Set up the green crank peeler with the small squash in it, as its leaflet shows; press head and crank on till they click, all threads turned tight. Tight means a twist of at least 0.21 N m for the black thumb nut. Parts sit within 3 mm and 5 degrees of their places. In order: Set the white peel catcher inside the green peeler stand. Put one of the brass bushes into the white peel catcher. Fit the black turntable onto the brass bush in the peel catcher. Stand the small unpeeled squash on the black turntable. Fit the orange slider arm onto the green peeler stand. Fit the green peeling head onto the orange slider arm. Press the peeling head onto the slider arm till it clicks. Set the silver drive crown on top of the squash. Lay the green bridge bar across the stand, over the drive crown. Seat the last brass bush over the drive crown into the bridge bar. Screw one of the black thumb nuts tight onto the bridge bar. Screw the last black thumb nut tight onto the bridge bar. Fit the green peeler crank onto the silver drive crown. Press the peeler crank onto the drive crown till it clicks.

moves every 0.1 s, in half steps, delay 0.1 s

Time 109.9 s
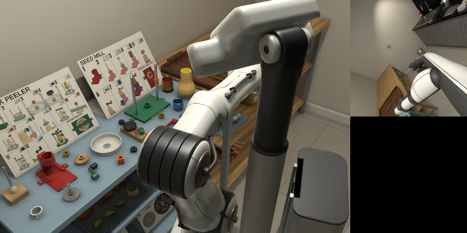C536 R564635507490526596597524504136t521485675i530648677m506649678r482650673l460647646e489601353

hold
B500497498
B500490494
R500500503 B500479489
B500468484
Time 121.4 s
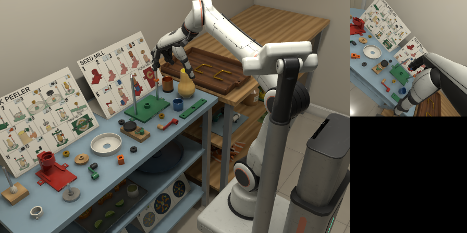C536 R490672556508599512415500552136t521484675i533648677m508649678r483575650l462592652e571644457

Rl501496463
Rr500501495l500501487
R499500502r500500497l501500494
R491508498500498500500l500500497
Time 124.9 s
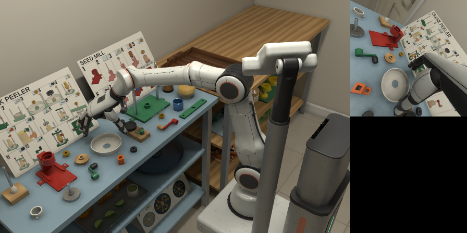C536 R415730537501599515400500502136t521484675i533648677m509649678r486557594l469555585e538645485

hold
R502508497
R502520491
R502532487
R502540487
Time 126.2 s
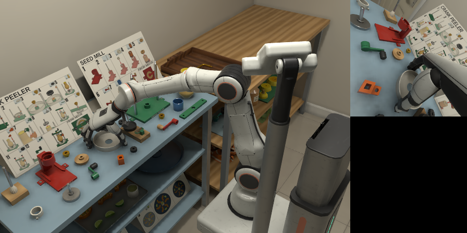C536 R416744533501599515400501502127t522492677i534637678m509642678r486557594l469555585e536646485

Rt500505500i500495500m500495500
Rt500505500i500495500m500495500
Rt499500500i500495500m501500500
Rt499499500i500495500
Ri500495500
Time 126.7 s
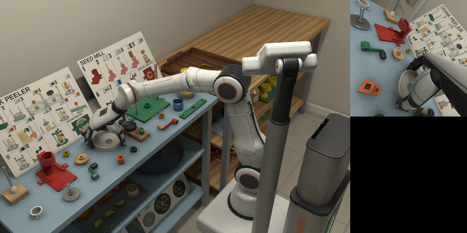C536 R416743533501599515400500502115t522497676i534630678m509637678r486557594l469555585e536646485

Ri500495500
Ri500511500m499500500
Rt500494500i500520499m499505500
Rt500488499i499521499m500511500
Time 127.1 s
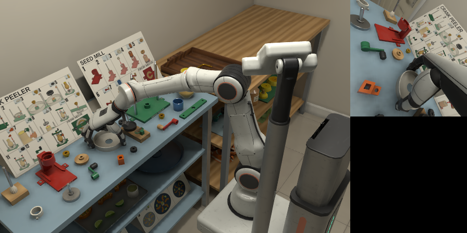C536 R416743533501599515400500502118t521496676i534632678m509638678r486557594l469555585e536646485

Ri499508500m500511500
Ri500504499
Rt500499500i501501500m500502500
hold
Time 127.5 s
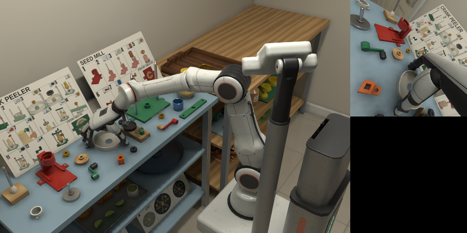C536 R416743533501599515400500502136t521484675i533647678m509649678r486557594l469555585e536646485

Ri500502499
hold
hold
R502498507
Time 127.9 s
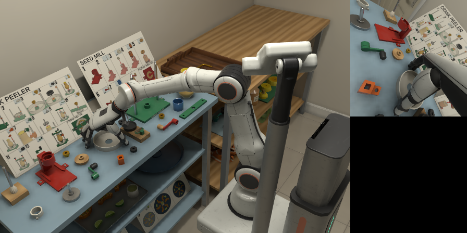C536 R416743533501599515400500502136t521484675i534648677m509649678r486557594l469555585e536646485

R504498515
R505498526
R506498532t500505501i500493501m500497500
R506498529t500507501i500491501m500495500
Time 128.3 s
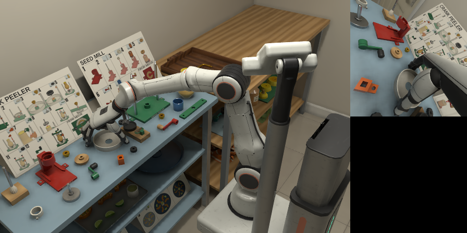C536 R416743537501599515400500502136t521484675i533648677m509649678r486557594l469555585e536646486

R503498520t500508501i500492501m500495500
R503498510t500502501i500494500m500495500
Rt500499501i500499500m500495500
Rm500495500
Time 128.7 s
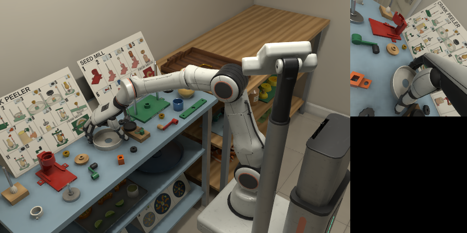C536 R416743541501599514400501502132t521489676i533640678m509644678r486557594l469555585e534647488

Rm500495500
Rm500495500
Rm500499500
Rt500509502i500495501m500498500r500500499l501500499
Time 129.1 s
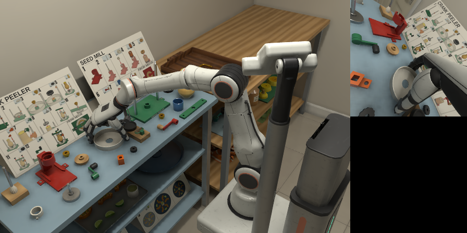C536 R416743541501599515400501502130t521488676i533640678m509638678r486557594l469555585e534647488

Rt500517503i500492501m500495500r500500496l501500496
Rt500521504i500489502m500491500
Rm500489500r500500496l501501496
R503496500t500518503i499489501m500488500r500500496l501501496
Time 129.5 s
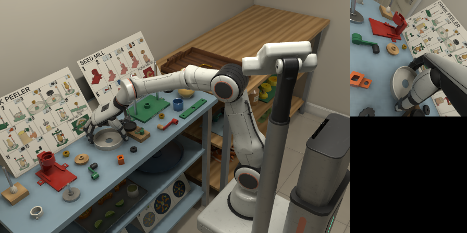C536 R416743541501599515400500502125t521492677i534637678m509638678r486556590l470555582e535647488

R502486501i499489501r500501496
R502470501r500501496l501501497
R502450501500502500500r500501496l500501497
R502434501
